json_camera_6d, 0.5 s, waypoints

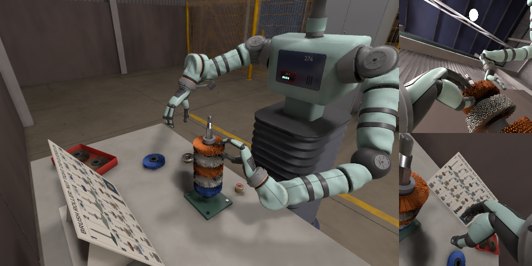R -74 -39 744, 0 89 46, -75 30 -58, 47, tips 13 9 104, 20 69 106, 5 69 105. L 69 47 653, -86 -24 45, 0 89 47, 17, tips 12 -25 103, 19 -55 105, 5 -55 104. Base. Camera 585, 0 -89 -46
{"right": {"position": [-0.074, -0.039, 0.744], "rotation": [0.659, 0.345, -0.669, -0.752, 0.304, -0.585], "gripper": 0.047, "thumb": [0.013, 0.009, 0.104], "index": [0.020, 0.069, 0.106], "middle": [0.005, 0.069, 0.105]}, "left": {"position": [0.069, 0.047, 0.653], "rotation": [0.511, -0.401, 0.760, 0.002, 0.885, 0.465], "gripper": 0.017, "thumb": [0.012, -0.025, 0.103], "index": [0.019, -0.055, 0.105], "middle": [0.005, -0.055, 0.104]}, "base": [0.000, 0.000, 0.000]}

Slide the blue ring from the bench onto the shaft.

{"right": {"position": [-0.191, 0.016, 0.890], "rotation": [0.382, 0.428, -0.819, -0.924, 0.172, -0.341], "gripper": 0.047, "thumb": [0.013, 0.010, 0.104], "index": [0.020, 0.069, 0.106], "middle": [0.005, 0.068, 0.105]}, "left": {"position": [0.069, 0.046, 0.654], "rotation": [0.511, -0.401, 0.760, 0.000, 0.885, 0.466], "gripper": 0.003, "thumb": [0.014, -0.044, 0.096], "index": [0.018, -0.045, 0.102], "middle": [0.005, -0.045, 0.100]}, "base": [0.000, 0.000, 0.000]}
